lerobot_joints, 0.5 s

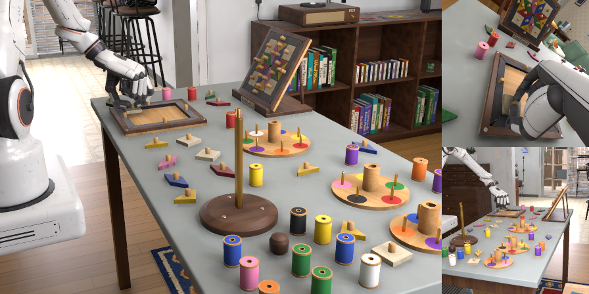R joints -65 27 102 -68 69 96, 433 453 784, 5 -2 -100, 93 -37 5, 0, tips 25 51 154, 26 79 157, 9 64 89, -14 61 79, -31 60 72. Torso joints 382. Base. Camera 75 -1003 1246, 38 85 -37, 91 -41 -1
{"j1.pos": -64.8, "j2.pos": 27.1, "j3.pos": 102.3, "j4.pos": -67.6, "j5.pos": 69.1, "j6.pos": 96.5, "grip.pos": 0, "thumb_x.pos": 24.7, "thumb_y.pos": 50.9, "thumb_z.pos": 153.9, "index_x.pos": 26.2, "index_y.pos": 78.9, "index_z.pos": 156.6, "middle_x.pos": 9.2, "middle_y.pos": 64.5, "middle_z.pos": 88.9, "ring_x.pos": -14.1, "ring_y.pos": 61.4, "ring_z.pos": 79.3, "little_x.pos": -31.4, "little_y.pos": 59.7, "little_z.pos": 72.2, "t1.pos": 381.6, "forward.pos": 0.0, "left.pos": 0.0, "turn_left.pos": 0.0}

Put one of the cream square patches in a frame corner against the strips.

{"j1.pos": -65.0, "j2.pos": 28.1, "j3.pos": 102.1, "j4.pos": -67.7, "j5.pos": 68.7, "j6.pos": 97.4, "grip.pos": 0, "thumb_x.pos": 25.5, "thumb_y.pos": 56.2, "thumb_z.pos": 151.9, "index_x.pos": 26.8, "index_y.pos": 73.7, "index_z.pos": 153.6, "middle_x.pos": 9.3, "middle_y.pos": 64.5, "middle_z.pos": 88.7, "ring_x.pos": -14.3, "ring_y.pos": 61.7, "ring_z.pos": 79.0, "little_x.pos": -30.5, "little_y.pos": 58.8, "little_z.pos": 72.7, "t1.pos": 381.6, "forward.pos": 0.0, "left.pos": 0.2, "turn_left.pos": 0.0}
